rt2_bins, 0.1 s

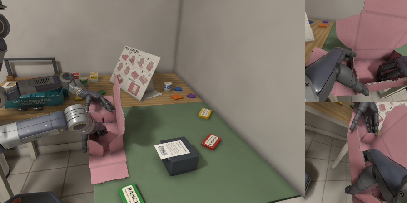R 429 30 16, -7 6 -100, 33 94 4, 96, tips 16 -7 123, 21 106 124, 4 107 125, -13 107 122, -28 105 102. L 448 182 69, 24 -68 -69, -96 -27 -6, 96, tips 18 15 122, 23 -104 125, 2 -109 124, -12 -106 122, -28 -102 103. Base. Camera 579 -648 554, 14 88 -45, 99 -14 4

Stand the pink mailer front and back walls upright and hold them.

0 128 128 128 128 128 128 0 129 128 128 128 128 128 128 128 128 128 128 128 128 128 128 128 129 127 130 124 128 9 128 128 128 128 128 128 129 129 128 128 128 128 128 128 128 128 128 128
